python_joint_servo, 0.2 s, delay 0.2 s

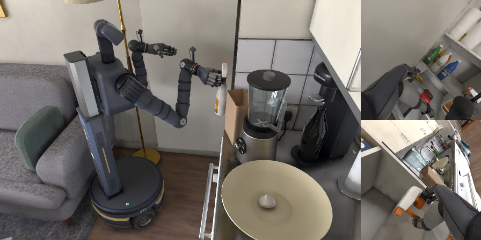R joints 40 13 -11 123 111 107 -72, 511 -413 1108, 77 -62 -15, -62 -78 1, 53, tips 13 12 124, 19 82 125, 4 80 125, -13 79 122, -27 77 110. L joints 44 0 -19 146 -154 104 -84, 438 -3 1122, 24 -93 -27, -97 -26 1, 96, tips 15 12 123, 21 -106 124, 4 -106 125, -13 -107 122, -28 -104 102. Torso joints 585. Camera -331 -1328 1728, 43 69 -59, 83 -56 -5
right.servo_j([0.693, 0.223, -0.197, 2.151, 1.938, 1.865, -1.253])
right.gripper.move(0.053)
right.move_thumb(0.013, 0.012, 0.124)
right.move_index(0.019, 0.082, 0.125)
right.move_middle(0.004, 0.080, 0.125)
right.move_ring(-0.013, 0.079, 0.122)
right.move_little(-0.027, 0.077, 0.110)
left.servo_j([0.769, 0.003, -0.332, 2.545, -2.689, 1.817, -1.466])
left.gripper.move(0.096)
left.move_thumb(0.015, 0.012, 0.123)
left.move_index(0.021, -0.106, 0.124)
left.move_middle(0.004, -0.106, 0.125)
left.move_ring(-0.013, -0.107, 0.122)
left.move_little(-0.028, -0.104, 0.102)
torso.move(0.585)

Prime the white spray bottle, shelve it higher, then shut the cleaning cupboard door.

right.servo_j([0.996, 0.214, -0.181, 2.059, 1.976, 1.885, -1.462])
right.gripper.move(0.039)
right.move_thumb(0.016, 0.020, 0.124)
right.move_index(0.021, 0.078, 0.125)
right.move_middle(0.004, 0.076, 0.125)
right.move_ring(-0.013, 0.077, 0.121)
left.servo_j([0.765, 0.004, -0.331, 2.550, -2.688, 1.817, -1.467])
torso.move(0.586)
